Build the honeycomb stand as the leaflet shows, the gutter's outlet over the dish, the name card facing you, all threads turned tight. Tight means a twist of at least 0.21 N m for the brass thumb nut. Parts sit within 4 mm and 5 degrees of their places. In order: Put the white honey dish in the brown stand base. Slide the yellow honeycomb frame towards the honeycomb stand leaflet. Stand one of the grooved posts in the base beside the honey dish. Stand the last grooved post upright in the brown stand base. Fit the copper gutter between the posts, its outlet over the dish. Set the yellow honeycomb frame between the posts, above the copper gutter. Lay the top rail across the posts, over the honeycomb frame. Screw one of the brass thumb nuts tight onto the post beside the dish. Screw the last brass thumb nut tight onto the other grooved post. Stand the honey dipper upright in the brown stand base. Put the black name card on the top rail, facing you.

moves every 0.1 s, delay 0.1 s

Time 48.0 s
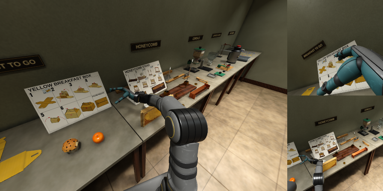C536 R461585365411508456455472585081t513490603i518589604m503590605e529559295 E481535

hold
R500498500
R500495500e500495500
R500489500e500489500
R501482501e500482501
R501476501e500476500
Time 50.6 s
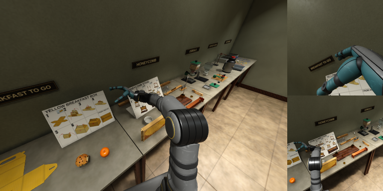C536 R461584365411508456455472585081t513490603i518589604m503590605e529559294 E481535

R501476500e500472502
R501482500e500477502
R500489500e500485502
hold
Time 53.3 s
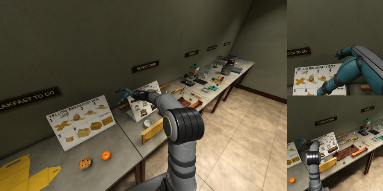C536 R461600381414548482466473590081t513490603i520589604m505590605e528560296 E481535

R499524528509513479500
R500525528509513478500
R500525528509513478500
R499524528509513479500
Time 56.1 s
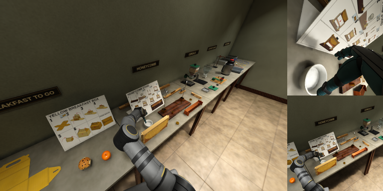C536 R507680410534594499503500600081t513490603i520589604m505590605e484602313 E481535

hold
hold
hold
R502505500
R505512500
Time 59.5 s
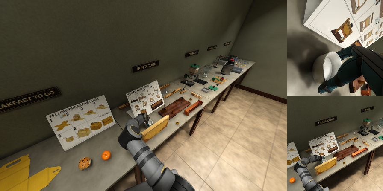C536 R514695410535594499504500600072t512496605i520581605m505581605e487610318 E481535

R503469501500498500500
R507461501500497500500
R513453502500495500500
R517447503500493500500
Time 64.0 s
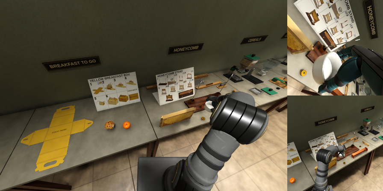C546 R618638359534594505487500599073t512495605i520581605m505580606e558557283 E500545

B512440529
B513435531
B514432532
B514430534
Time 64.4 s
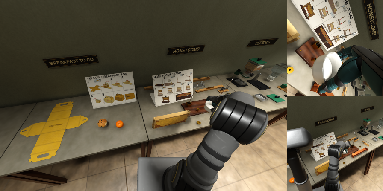C546 R617638359534594505487500599073t512495605i520581605m505580606e558557283 E500545

B514430534
B514430533
B514433532
B513437531
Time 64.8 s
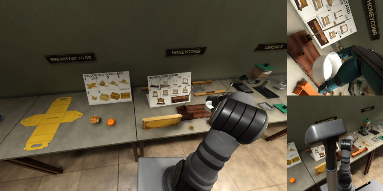C546 R617638359534594505487500599073t512495605i520581605m505580606e557557283 E500545

B511442528
B510448525
B509456521
B507464517
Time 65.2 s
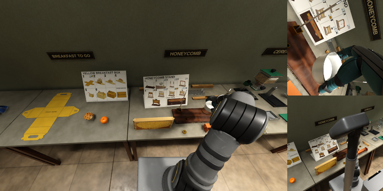C546 R617638359534594505487500599073t512495605i520581605m505580606e557558283 E500545

B505473513
B503482509
hold
B507498500
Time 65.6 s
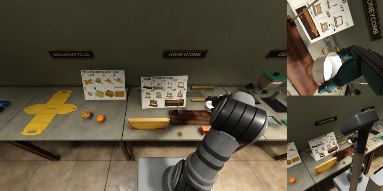C546 R617638359534594505487500599073t512495605i520581605m505580606e556558283 E500545

B521501499
B537500500
B549500500
B557500499
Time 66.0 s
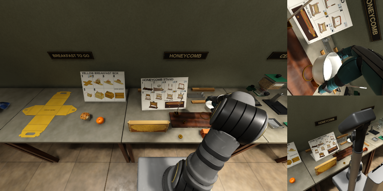C545 R617638360534594505487499599073t512495605i520581605m505580606e557558285 E500545

B559500499
B555500500
B547500500
B534500499
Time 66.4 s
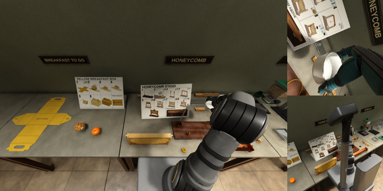C546 R617638359534594505487500599073t512495605i520581605m505580606e557557282 E500545

B518500499
hold
hold
hold
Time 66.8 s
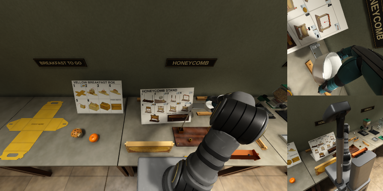C546 R617638359534594505487500599073t512495605i520581605m505580606e557557282 E500545

hold
R500501501
R502503498
R505508496500499500500
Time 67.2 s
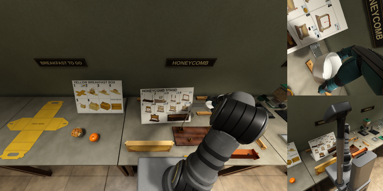C546 R617638359534594505487500599073t512495605i520581605m505580606e557557283 E500545

R510515492500497500500
R515524488500496500500
R520533484500495500500
R524541480500494500500
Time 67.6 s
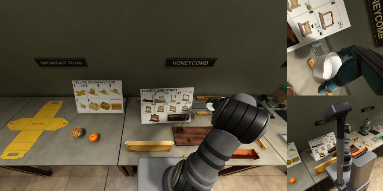C546 R620642357534594506485500599073t512495605i520581605m505580606e560558284 E500545

R527547477500493501500
R529550475500492501500
R529551475500492501500
R527551476500492500500
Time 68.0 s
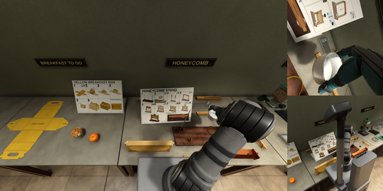C546 R627656351533594508478500598073t512495605i520581605m505580606e570564286 E500545

R523549480500494500500
R519547484500495500500
R513541488
R509533492500498500500
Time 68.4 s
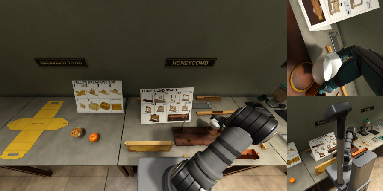C546 R635672344532594510471500596073t512495605i520581605m505580606e581573288 E500545

R504524496
R502516498
R500509500
R500504500
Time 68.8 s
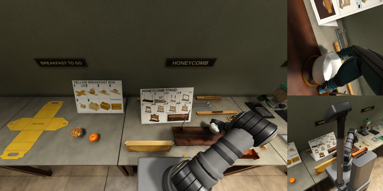C546 R637681342531594511469500595073t512495605i520581605m505580606e586579288 E500545

hold
hold
hold
R499504500
R499508500500499500500
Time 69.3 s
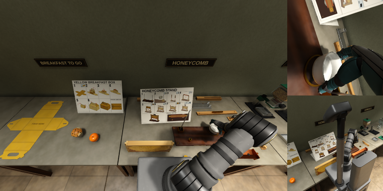C546 R638682342532594511469500595073t512495605i520581605m505580606e587579288 E500545

R499511500t501518502i498488501m501490500
R500512500
R500511500
R500509500
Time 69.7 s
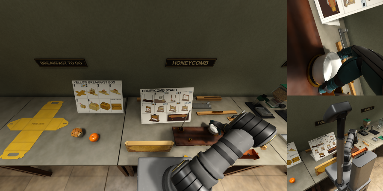C546 R637685342531594511468500595073t512495605i520580605m505580606e588581289 E500545

R500505500
hold
hold
hold
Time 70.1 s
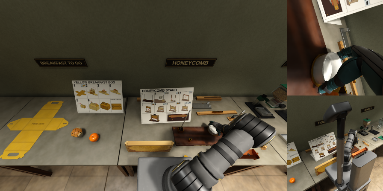C546 R637687342531594511468499595072t513495605i519580605m505580606e589583289 E500545

R500501501t500509502i499495501m500496500
Rt500499500i500499500m500499500
Ri500501500m500501500
Rt501500500i500502500m500502500
Rt500501500i500502500m500503500
Rt500499500i500502500m500503500
Rt500498499i500506499m500507500
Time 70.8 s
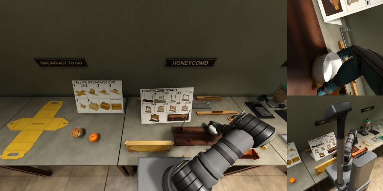C546 R637688342531594511468500595079t512491604i520584605m505582606e589583289 E500545

Ri500506499m500507500
hold
Ri500501500
hold
hold
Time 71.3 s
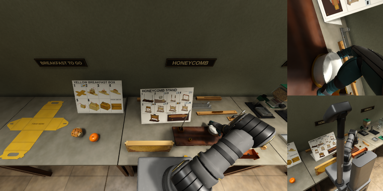C546 R637688342531594511468500595081t512489603i520590604m505589606e589583289 E500545

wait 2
R499498500m500500499
R498494499
R495489498
R493482498500499500500
R488477497500497500500t500512502i500494501m500494500
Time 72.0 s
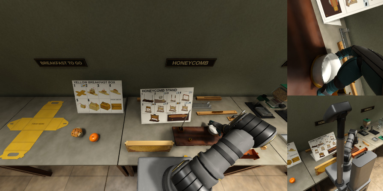C546 R637686341531594511468500595081t512489603i520590604m505589605e588582289 E500545

R483472495499494500500t500517502i500489501m500488500
R476471493498490500500t500517501i500488500m500487500
R471472492498485499500t500511500i500488500m500487500
R467475491497481499500t500504500i500495500m500495500
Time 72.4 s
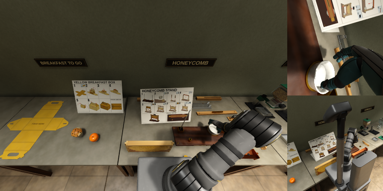C546 R631677340531594512462500592060t513505605i520578605m505578605e584575287 E500545

R464478490497477499500t500502500i500494500m500495500
R461479489496475499500t500504500i500498500m500499500
R460480489496474499500t501510499i500496500m500496500
R460480489496474498500t500501500i500499500m500499500
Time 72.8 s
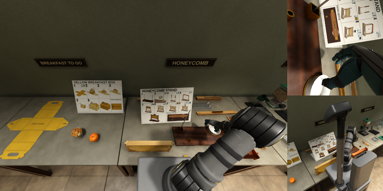C546 R620670337529594517441504580050t513510604i520572605m505572605e578568284 E500545

R460481490496474498500t500498500i500498500m500498500
R461481490496474498500
R460481490496474499500
R460481489496473499500
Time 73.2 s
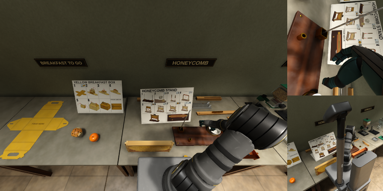C546 R607664334526594521421509560047t513510604i520570605m505570605e571562282 E500545

R460480489496473499500
R461480490496474499500
R461480490496474499500
R461481490496474498500
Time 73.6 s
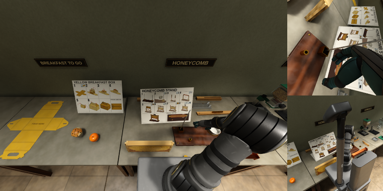C546 R595658330521595524407512535048t513509604i520569605m505570605e564558279 E500545

R461481490496474498500
R461481490495474498500
R461482490495474499500
R461484490495474499500
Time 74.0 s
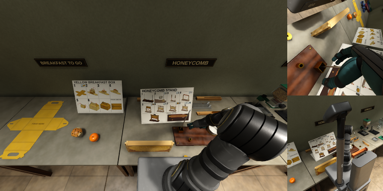C546 R582652327517595525401515507048t513509604i520569605m505570605e557555275 E500545

R461487490495474499500
R461490490495474499500
R461493491495474499500
R461496491495474499500
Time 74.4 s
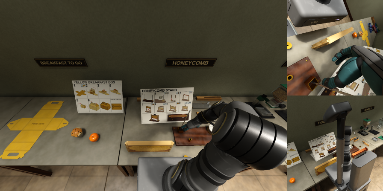C546 R569648324511596524404516478048t513509604i520569605m505570605e551553271 E500545

R461498491495474499500
R461499491494474499500
R461500490494474499500
R461500490494474499500
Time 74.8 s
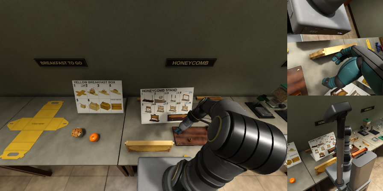C546 R557647321506598521414516451048t513509604i520569605m505570605e547552270 E500545

R461500491495474499500
R461500491494474499500
R461500491494474499500
R461500491494475499500
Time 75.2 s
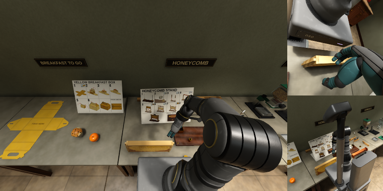C546 R544647318502599516432513428048t513509604i520569605m505570605e545552269 E500545

R461500491495475499500
R461500491495474499500
R461500491495474499500
R461500491494474499500
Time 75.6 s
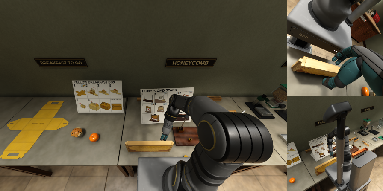C546 R532647315500599511455509411048t513509604i520569605m505570605e543552271 E500545

R461500491494474499500
R462501491494475499500
R464504491495477499500
R469507493496481499500
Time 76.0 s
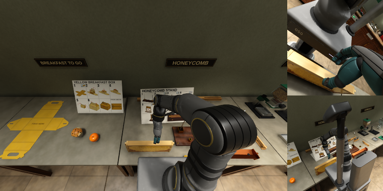C546 R520648311500600504481504402048t513509604i520569605m505570605e541553276 E500545

R476509494497484499500
R483509496498489500500
hold
hold
